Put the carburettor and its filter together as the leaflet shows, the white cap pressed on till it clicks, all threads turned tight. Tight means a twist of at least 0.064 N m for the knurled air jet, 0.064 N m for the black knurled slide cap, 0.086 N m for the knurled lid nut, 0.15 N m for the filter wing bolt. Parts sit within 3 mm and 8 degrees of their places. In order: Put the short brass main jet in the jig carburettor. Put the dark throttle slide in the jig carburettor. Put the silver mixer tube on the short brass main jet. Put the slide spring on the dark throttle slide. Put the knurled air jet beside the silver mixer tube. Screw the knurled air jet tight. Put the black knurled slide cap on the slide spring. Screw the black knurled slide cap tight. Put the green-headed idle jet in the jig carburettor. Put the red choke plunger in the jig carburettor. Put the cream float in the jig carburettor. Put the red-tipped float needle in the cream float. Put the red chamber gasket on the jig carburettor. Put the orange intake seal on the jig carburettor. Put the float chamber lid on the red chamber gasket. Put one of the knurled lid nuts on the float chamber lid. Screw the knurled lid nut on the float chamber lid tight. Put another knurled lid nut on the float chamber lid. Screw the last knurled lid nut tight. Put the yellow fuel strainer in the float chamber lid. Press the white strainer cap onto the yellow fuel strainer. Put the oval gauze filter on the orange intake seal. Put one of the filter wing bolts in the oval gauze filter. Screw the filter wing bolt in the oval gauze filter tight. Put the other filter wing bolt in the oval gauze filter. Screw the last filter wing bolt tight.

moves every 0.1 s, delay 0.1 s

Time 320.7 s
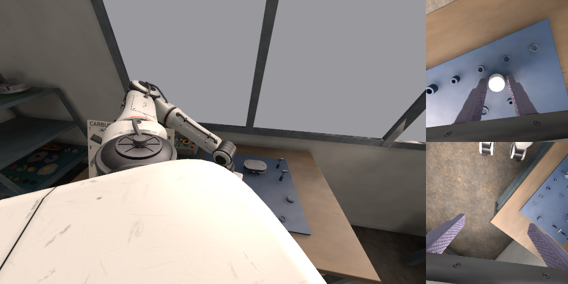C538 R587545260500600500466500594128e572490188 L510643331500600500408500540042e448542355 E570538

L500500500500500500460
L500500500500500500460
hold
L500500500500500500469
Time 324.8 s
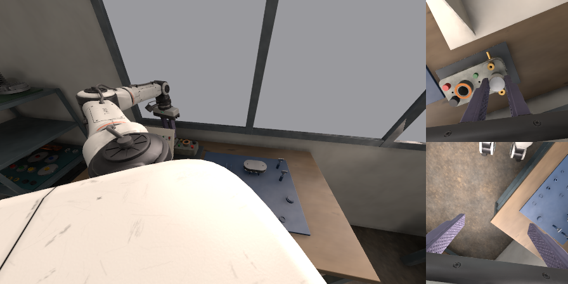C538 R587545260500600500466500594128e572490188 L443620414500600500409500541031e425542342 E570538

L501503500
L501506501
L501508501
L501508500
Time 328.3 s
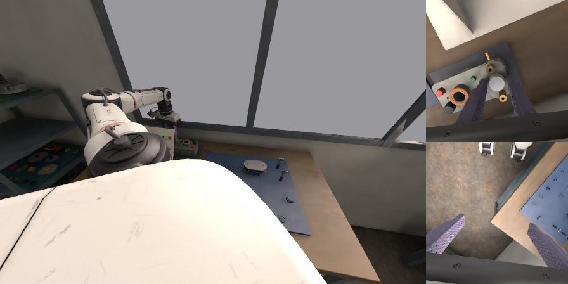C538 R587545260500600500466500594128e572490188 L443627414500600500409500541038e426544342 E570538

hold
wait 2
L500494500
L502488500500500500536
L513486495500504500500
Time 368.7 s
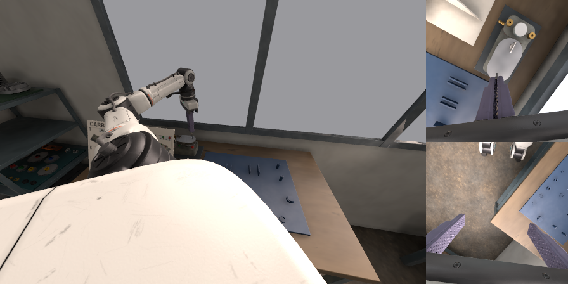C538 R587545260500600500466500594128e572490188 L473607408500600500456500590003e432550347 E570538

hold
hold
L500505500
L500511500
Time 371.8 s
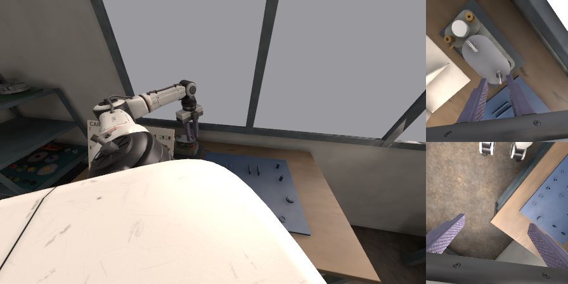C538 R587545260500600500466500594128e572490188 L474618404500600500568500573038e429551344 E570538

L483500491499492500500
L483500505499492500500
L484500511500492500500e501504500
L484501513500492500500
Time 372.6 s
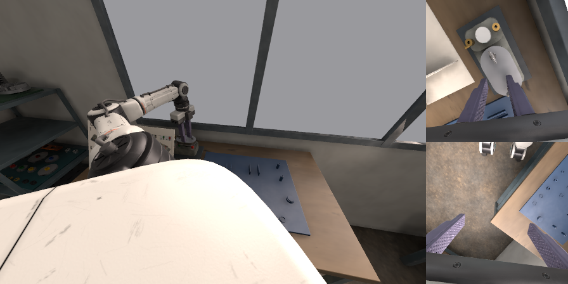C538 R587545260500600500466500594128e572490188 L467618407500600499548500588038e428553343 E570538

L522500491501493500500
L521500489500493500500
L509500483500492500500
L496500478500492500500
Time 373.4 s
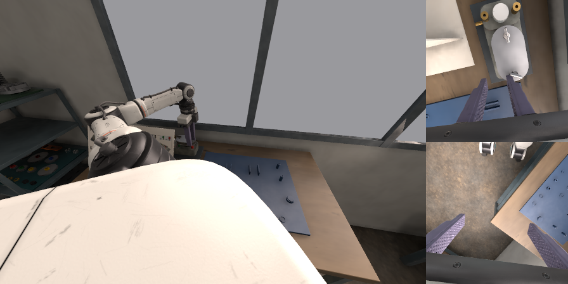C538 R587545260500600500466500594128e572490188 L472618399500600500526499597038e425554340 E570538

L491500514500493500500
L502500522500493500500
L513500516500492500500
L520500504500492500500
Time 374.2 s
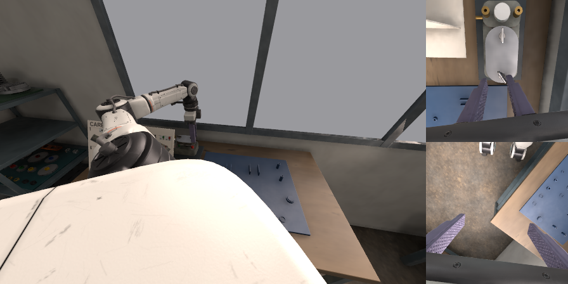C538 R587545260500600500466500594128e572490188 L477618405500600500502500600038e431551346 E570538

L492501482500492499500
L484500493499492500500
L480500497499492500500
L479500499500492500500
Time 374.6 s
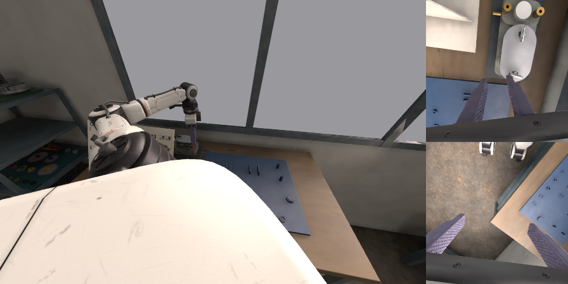C538 R587545260500600500466500594128e572490188 L475618399500600500490500599038e426554342 E570538

L486500511500493500500
L495500522500493500500
L507501519500492501500
L518500510500492501500
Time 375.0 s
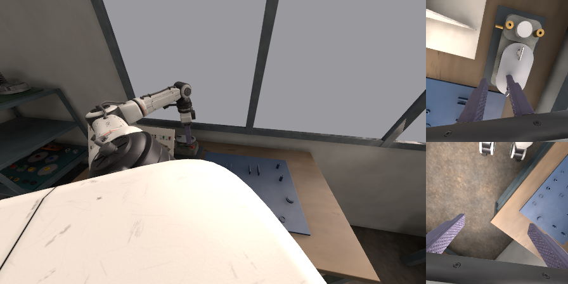C538 R587545260500600500466500594128e572490188 L469618403500600500478500598038e426554342 E570538

L523500507501492500500e515498512
L524500506501493499500
L518500494500493500500
L512500481500492500500
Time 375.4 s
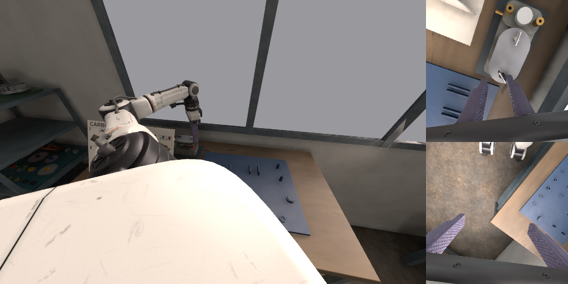C538 R587545260500600500466500594128e572490188 L478618407500600500466500594038e432552347 E570538

L500500481500492499500
L487500487500492500500
L482500490499492500500
L481500492499492500500
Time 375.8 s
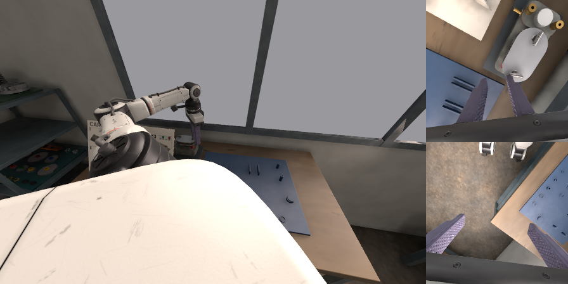C538 R587545260500600500466500594128e572490188 L478618400500600501455499589038e429553344 E570538

L483500505500492500500e496504496
L488501518500493500500e506501505
L501501522500493500500e514497512
L513500518500493500500
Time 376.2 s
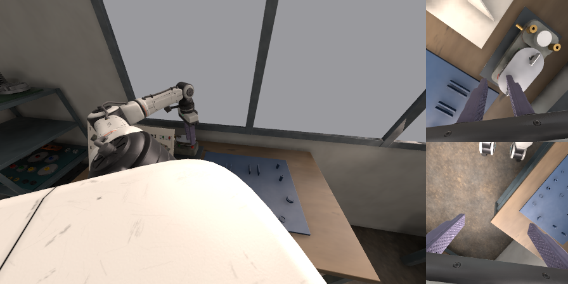C538 R587545260500600500466500594128e572490188 L472618402500600500445500583038e427555342 E570538

L509499513501495500500
L498500509
L493501504
L497500501
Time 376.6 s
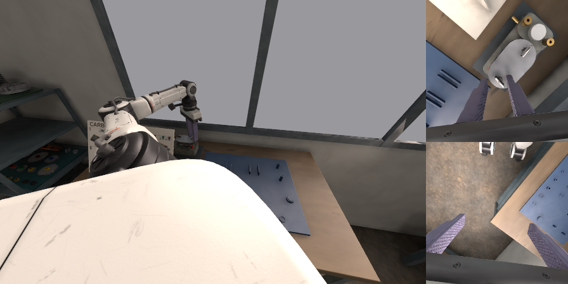C538 R587545260500600500466500594128e572490188 L474619408500600500439500579038e431553346 E570538

hold
hold
L500500500500500500462
hold
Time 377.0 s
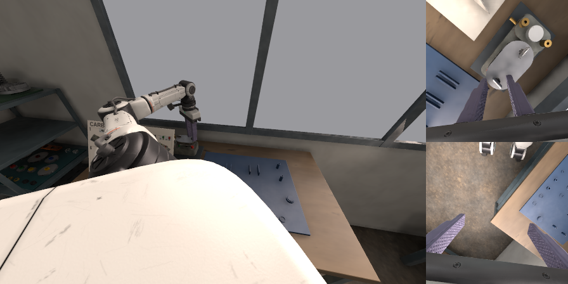C538 R587545260500600500466500594128e572490188 L473619408500600500439500579038e431553346 E570538

hold
hold
hold
hold
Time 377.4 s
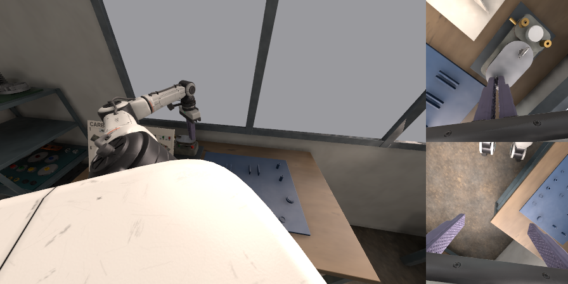C538 R587545260500600500466500594128e572490188 L473619408500600500439500579004e431553346 E570538

L500500500500504500500
L500500500500523500500
L500500500500544500500
L500500500500552500500e501500501
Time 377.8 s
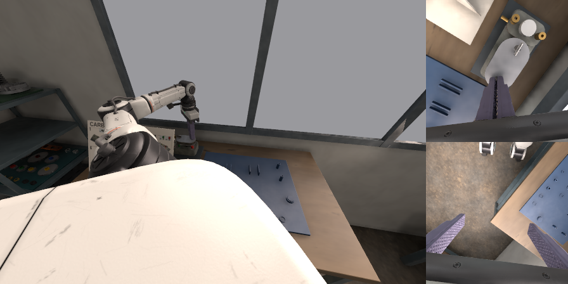C538 R587545260500600500466500594128e572490188 L473619409500600500460500592003e431552346 E570538

L500500500500550500500
L500500500500532500500
L500500500500512500500
hold
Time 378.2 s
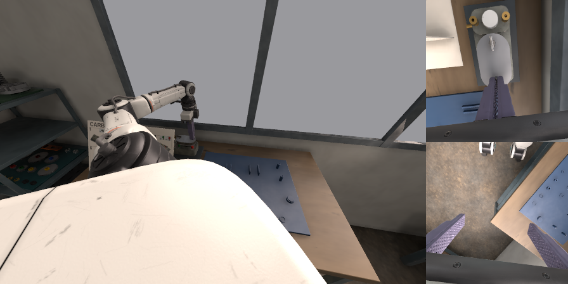C538 R587545260500600500466500594128e572490188 L473619409500600500516500599003e431552346 E570538

hold
L500500500500501500511
hold
hold
hold
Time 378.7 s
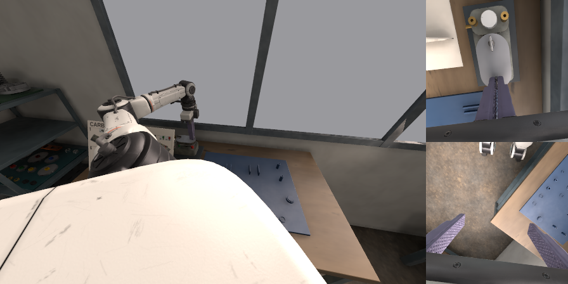C538 R587545260500600500466500594128e572490188 L473619409500600500517500599013e431552346 E570538

hold
hold
L500493500
L501486499
L504476497
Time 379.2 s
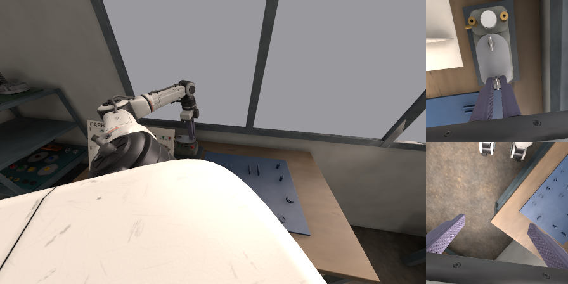C538 R587545260500600500466500594128e572490188 L473618408500600500517500599014e431552346 E570538

L508468494500500501540
L518465488500500501540e505500503
L528466481500500500540
L536472477500500500540
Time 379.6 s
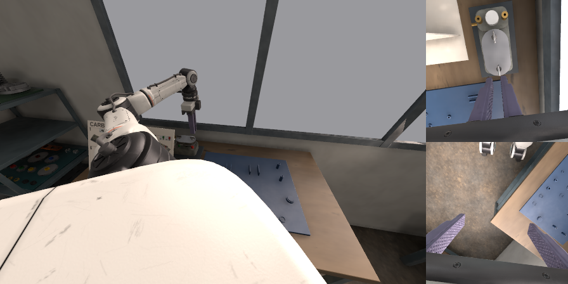C538 R587545260500600500466500594128e572490188 L477605405500600500517500599027e432551347 E570538

L539480474499500500522
L538487474
L533493477
L521501485
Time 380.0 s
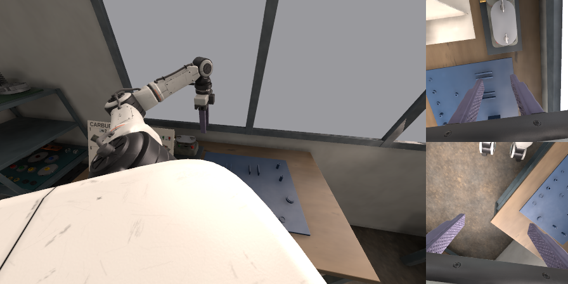C538 R587545260500600500466500594128e572490188 L494595394500600501517499599062e437548350 E570538

L510507493
L504506498
L501502500
hold
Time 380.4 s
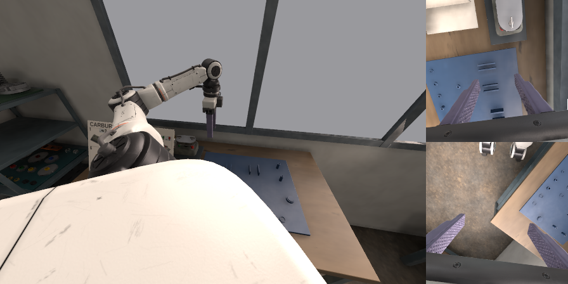C538 R587545260500600500466500594128e572490188 L500596390500600500517500598070e439547351 E570538

hold
hold
hold
hold
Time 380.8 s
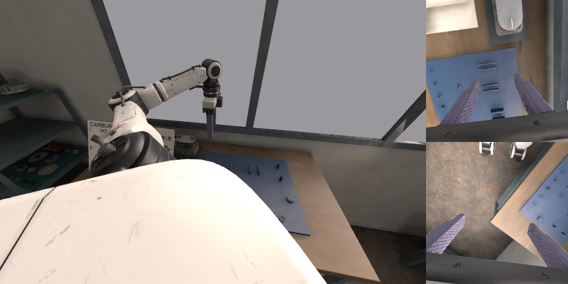C538 R587545260500600500466500594128e572490188 L500596390500600500517500598070e438547351 E570538

hold
hold
hold
hold
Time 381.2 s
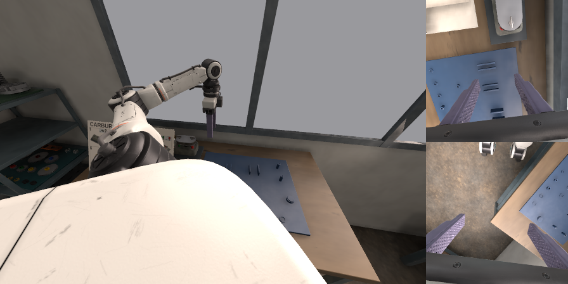C538 R587545260500600500466500594128e572490188 L500596390500600500517500599070e438547351 E570538

done
